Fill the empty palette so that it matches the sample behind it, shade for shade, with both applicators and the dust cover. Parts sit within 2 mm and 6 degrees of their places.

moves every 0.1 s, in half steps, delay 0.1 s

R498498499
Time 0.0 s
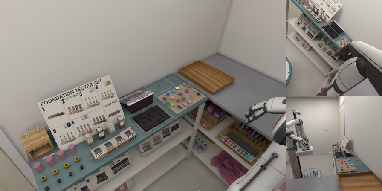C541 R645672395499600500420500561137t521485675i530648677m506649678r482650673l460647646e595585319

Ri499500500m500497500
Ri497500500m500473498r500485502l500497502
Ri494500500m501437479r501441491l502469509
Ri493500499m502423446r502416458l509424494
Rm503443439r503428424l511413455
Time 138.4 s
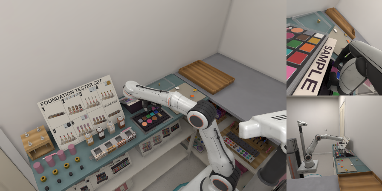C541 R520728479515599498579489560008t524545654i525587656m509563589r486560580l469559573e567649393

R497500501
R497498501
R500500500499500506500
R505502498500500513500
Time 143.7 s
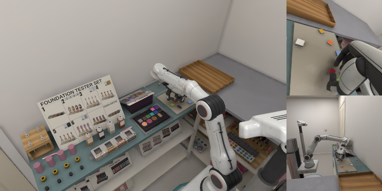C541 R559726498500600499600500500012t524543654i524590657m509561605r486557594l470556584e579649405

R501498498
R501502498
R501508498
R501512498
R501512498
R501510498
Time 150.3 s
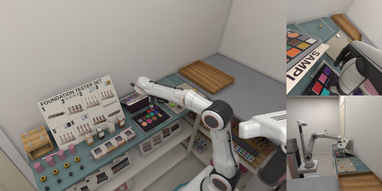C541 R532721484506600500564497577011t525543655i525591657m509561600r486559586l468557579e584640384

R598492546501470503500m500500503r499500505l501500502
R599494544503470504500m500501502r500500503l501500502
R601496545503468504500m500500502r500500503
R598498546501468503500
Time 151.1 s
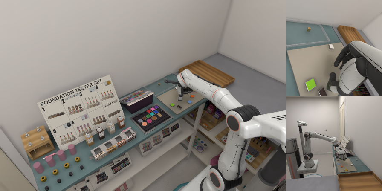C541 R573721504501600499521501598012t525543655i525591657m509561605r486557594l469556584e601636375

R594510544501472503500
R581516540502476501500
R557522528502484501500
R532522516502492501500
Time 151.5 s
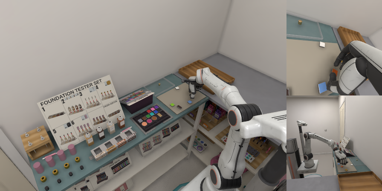C541 R589725513500600498503502600012t525543655i525591657m509561605r486557594l470556584e603637380

R513510504
hold
hold
hold
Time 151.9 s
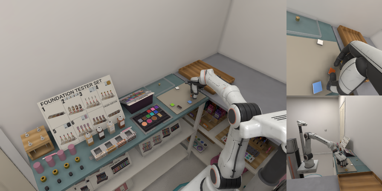C541 R591726514500600499502501600012t525543655i525591657m509561605r486557594l470556584e603637381

R500500500
hold
R498506499
R499512497500498500500
R499514497
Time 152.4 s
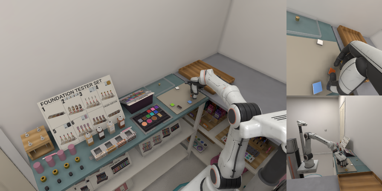C541 R591726514500600499502501600012t525543655i525591657m509561605r486557594l470556584e603637381

R500512500
R500506500
hold
hold
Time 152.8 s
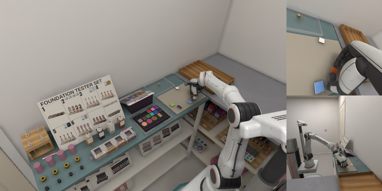C541 R591729514500600499501501600012t525543655i525591657m509561605r486557594l470556584e603637382

hold
hold
R499498497
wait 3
Rt500505500i501495500
hold
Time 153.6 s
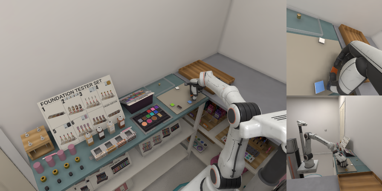C541 R591729514500600499501501600012t525543655i525591657m509561605r486557594l470556584e603637382

Rt500504499i501495500
Rt500499499i500499499
Rt500501498i500497498m500500499r500501498
Rt501505497i501494497m500500495r500500496l500500496
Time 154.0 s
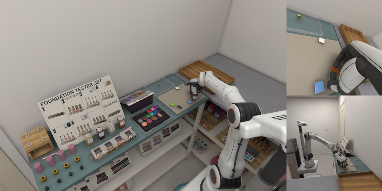C541 R591729514500600499501501600007t524546655i525587657m509561606r486557594l470556584e603637382

Rt501507497i501493497r500500496l501500496
Rm500500495r500500496l501501496
R494488495500502500500t501508497i501493497m500500495r500500496l501501496
R483470489501506498500r500500496
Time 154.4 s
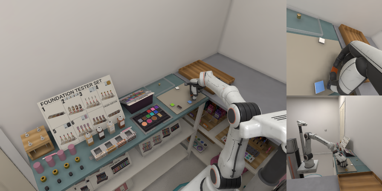C541 R591729513500600499502501600008t525545655i525586656m509561600r486557589l470556580e603637381

R460458478501512498500m500500496r500501496l500501497
R434460466502520496500m500500496r500501496l500501497
R415470456502524496500
R407480452502526496500t500508497m500500496r499501496l500501497
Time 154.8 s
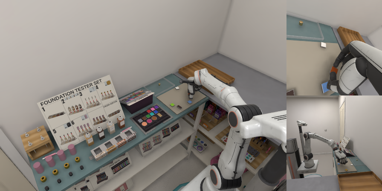C541 R580721508501600501513499599007t525546655i525587656m509562594r486558584l470558576e602636375

R408490451502526496500
R407496450502526496500m500501497r499501497l500501498
R406498452500526496500
R406500452498528495500m500502498r500502499l500501499
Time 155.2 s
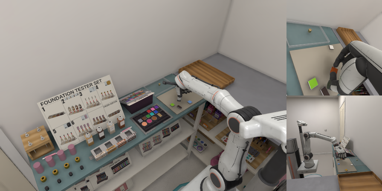C541 R563719499504600503530496595008t524546655i525587656m509562591r486558581l469559573e600636373

R407502452498528495500
R406502452498526495500
R406504452497526496500r500502499
R408506451497526496500
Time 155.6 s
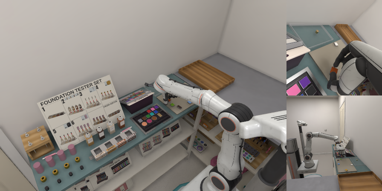C541 R541719487509600503552493585008t524546655i525587656m509564589r486560580l469560572e589638380

R410506452497526496500
R409508453497526496500
R409514453495526496500
R411520454495526496500
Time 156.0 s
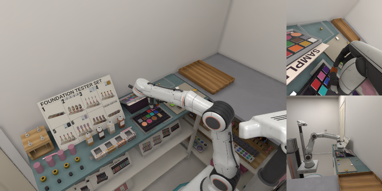C541 R521720477512599502568490573008t524546655i525587656m509564589r486561579l469560572e574644387

R425526461497522496500
R449530473496514498500
R476524486496508500500
R494512495
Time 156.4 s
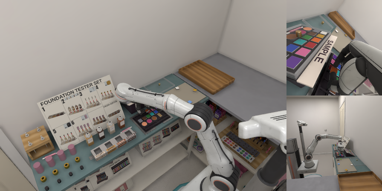C541 R508724470515599500577489563008t524546655i525587656m509564589r486561579l469560572e563650390

R501504498
hold
hold
hold
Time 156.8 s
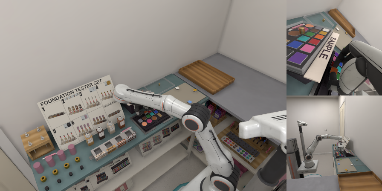C541 R507726469515599498578490562008t524546655i525587656m509564589r486561579l469560572e561651391

hold
R504498500
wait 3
R502500501
R502504501501502498500
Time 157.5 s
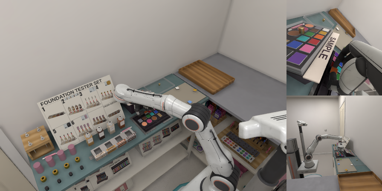C541 R507726469515599498578490562009t524546655i525587657m509564589r486561579l469560572e561651391

R503508499
R503508499
R503504499
R500502500
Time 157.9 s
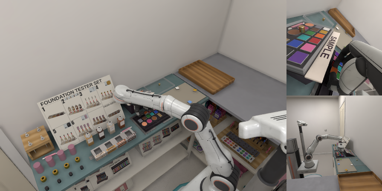C541 R507728469516599498578489562008t524546655i525587656m509564589r486561579l469560572e561652392

R497500501
R497500501
R500500500502500505500
R503502499502500514500
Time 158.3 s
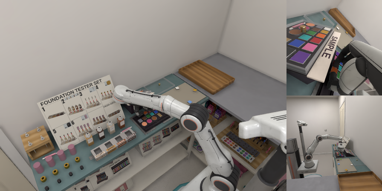C541 R506728469516599498578489561008t524546655i525587656m509564589r486561579l469560572e560652392

R507500499502500514500
R507500499
hold
hold
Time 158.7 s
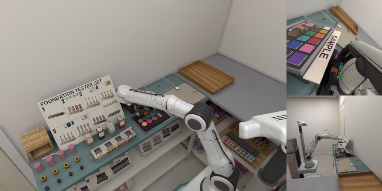C541 R506729469508600499579494561008t524546655i525587656m509564589r486561579l469560572e564649390

Rt501507497
Rt501503499i501496499
Rt500499500i500501500
R503498499
Rt500498500i500502500
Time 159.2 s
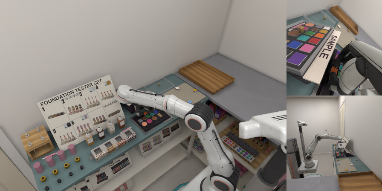C541 R506729469508600499579494561009t524545655i526587656m509564589r486561579l469560572e564649390

Rt500498500i500503500
hold
Ri499502500
hold
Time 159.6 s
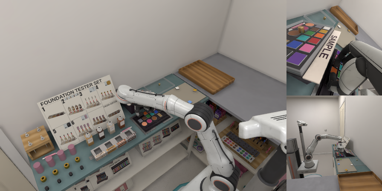C541 R506729469508600499579494561012t524543655i525589656m509564589r486561579l469560572e564649390

R511486505
R524470514499498502500
R546462529501494503500m500499506r500497504l501498504
R570466543501490503500m500499508r500496505l500498504
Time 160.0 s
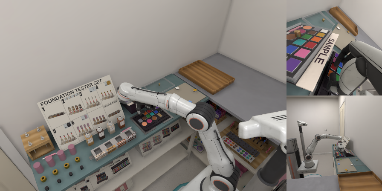C541 R510725471508600499578495562013t524543655i525590656m509564589r486561579l469560572e566648390

R587476554499486502500m500499508r500497509l501497508
R592484558499486502500m500500509r500499506l500499505
R590490557501488503500m500500508l501500505
R593492556504488502500m500499505r500500503l501500502
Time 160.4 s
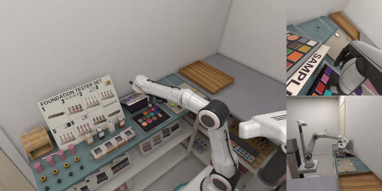C541 R527721483506600499572497570012t524543655i525590656m509562600r486557588l469556580e577643388

R593494556502488501500m499500503r500500503l501500502
R591496556502488501500r500500503l500500502
R590498557502488501500r500500503l500500502
R588498556504486502500m500500501l500499502
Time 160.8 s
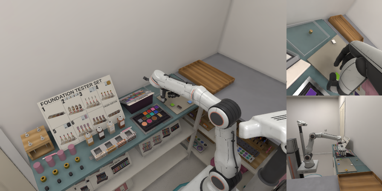C541 R547720496504600499565498576012t524543655i525590656m509562605r486557592l469557583e587640387

R591498556504488502500
R591496556502488501500l501499501
R591498556502488501500
R590498557504488502500
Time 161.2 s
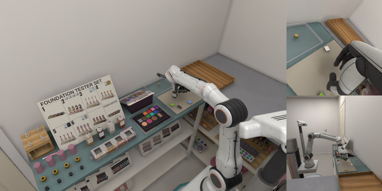C541 R566720509503600499557500582012t524543655i525590656m509562605r486557593l470555585e593639387

R592500558504488502500
R592502558502488501500
R588506556502488501500
R589512555502488501500
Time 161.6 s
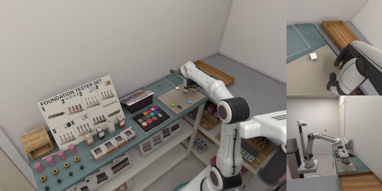C541 R587721524501600498547501588012t524543655i525590656m509562605r486557593l470555585e598640393

R572518544504490502500
R551524532504494502500
R527518518503496499500
R511508505
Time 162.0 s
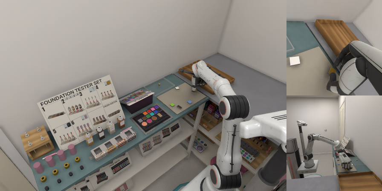C541 R599726531500600498542502591012t524543655i525590656m509562605r486557593l470555585e601642399

hold
hold
hold
hold
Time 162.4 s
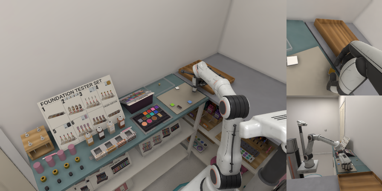C541 R599726531500600499542501591012t524543655i525590656m509562605r486557593l470555585e601642399

R498498499
R496498498
R497498496
hold
hold
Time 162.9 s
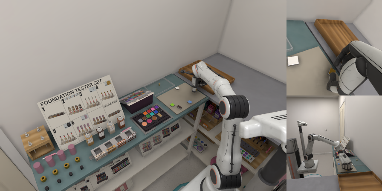C541 R599726531500600499542501591012t524543655i525590656m509562605r486557593l470555585e601642399

hold
R501502498
R501506498
R499508497
R498508499
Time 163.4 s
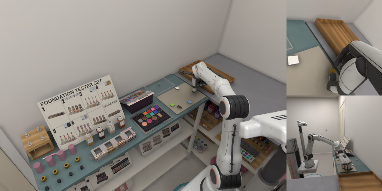C541 R599727531500600499542501591012t524543655i525590656m509562605r486557593l470555585e601642399

R500510500
R501510498
hold
hold
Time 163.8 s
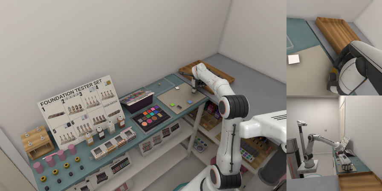C541 R599729531500600499542501591012t524543655i525590656m509562605r486557593l470555585e601642399

hold
hold
Rt500505500i500496500
Ri500495500
hold
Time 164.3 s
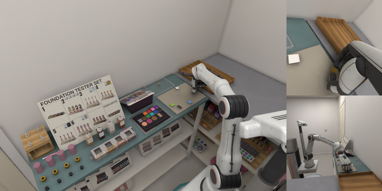C541 R599729531500600499542501591009t524545655i525589657m509562605r486557593l470555585e601642399

Rt500499500i500498500
Rt500501498i500497498m500500499l500500499
Rt501504497i501495497m500500496r500500496l500500497
Rt501507497i501493497m500500495l501500496
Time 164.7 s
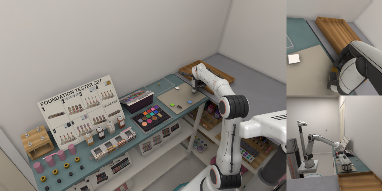C541 R599729531500600499542501591008t524546654i525587656m509562604r486557593l470555584e601642399

Rm500500495r500500496l501501496
R495490496i501493497m500500495r500500496l501501496
R486472488500502500500t500508497m500500496r500500496l501501496
R469458476501506498500m500500496r499501496
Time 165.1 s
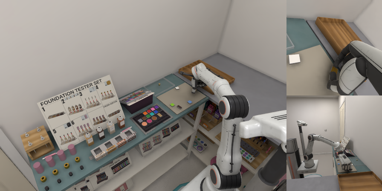C541 R597727530500600499542501591007t525546655i525587657m509562597r486557587l470557578e600642398

R443458461501508498500m500500496r499501496l500501497
R423468449502510496500
R413480442500512496500t501508497m500500496r500501496l500501497
R412488439499512497500
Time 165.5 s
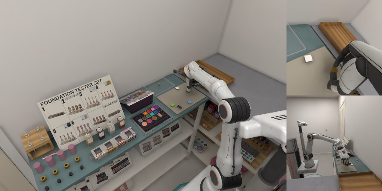C541 R583720520503600501549498587007t524546655i525587657m509562593r486558583l470558575e597639390

R413494442499510497500m500501497r500501497l500501497
R412496439499510497500
R411498441497512496500m500502498r499502499l500501499
R411500441497512496500
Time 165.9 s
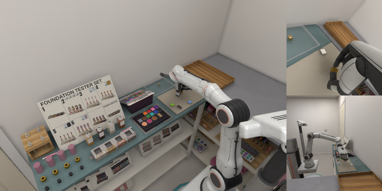C541 R566719509505600502556496583008t524546655i525587657m509563590r486559580l469559573e594639386

R413502442497512496500
R411500441497512496500r500502499
R411500441497512496500
R413502442497512496500
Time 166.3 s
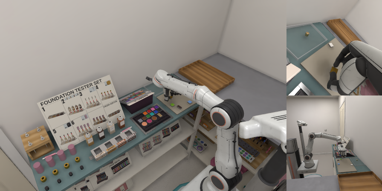C541 R548719497508600502563493577008t524546655i525587657m509564589r486561580l469559572e589639386

R413502442496510498500
R415502443496510498500
R413502442499512497500
R413504442497512496500
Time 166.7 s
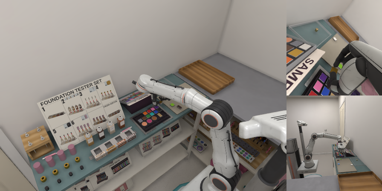C541 R527719482511599501570491571008t524546655i525587657m509564589r486561579l469559572e577643388

R414506440497512496500
R415510443496512498500
R416516443496510498500
R428522451496510498500
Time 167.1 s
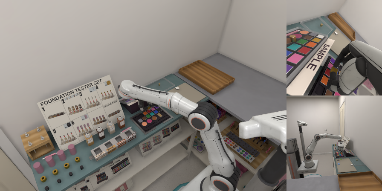C541 R508721470514599500576489564008t524546655i525587657m509564589r486561579l469559572e564649390

R451528465498508499500
R470526479
R489514490
R499502497497500501500
